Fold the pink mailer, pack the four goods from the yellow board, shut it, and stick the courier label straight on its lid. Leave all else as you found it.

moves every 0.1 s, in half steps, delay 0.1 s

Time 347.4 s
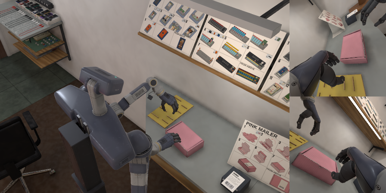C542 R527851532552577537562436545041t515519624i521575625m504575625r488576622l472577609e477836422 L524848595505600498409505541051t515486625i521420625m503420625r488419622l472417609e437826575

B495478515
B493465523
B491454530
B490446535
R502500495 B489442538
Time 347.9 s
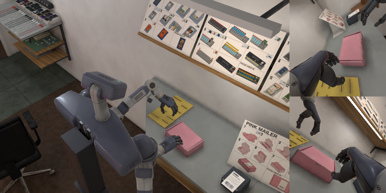C542 R531851524549577541558436550041t515519624i521575625m504575625r488575622l472577609e493836408 L523848586505600498406505533052t515487625i521420625m504420625r488419622l472417609e438826557

B489440539
B489442539
B490446536
B491454531
B493463524
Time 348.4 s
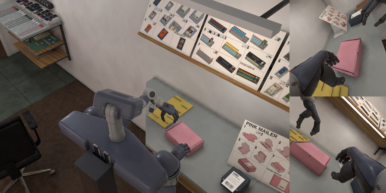C542 R540851510543577548550436558041t515519624i521575625m504575625r488576622l472577609e518836391 L523848570505600499402505519052t515487625i521420625m504420625r488419622l472417609e443826530

B495475516
B498488508
hold
hold
hold
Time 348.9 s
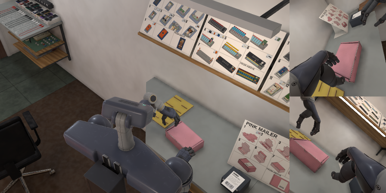C542 R543851507541577550548436560041t515519624i521575625m504575625r488576622l472577609e524837388 L524848566505600499401505515052t515487625i521420625m504420625r488419622l472417609e445826525

hold
hold
hold
hold
hold
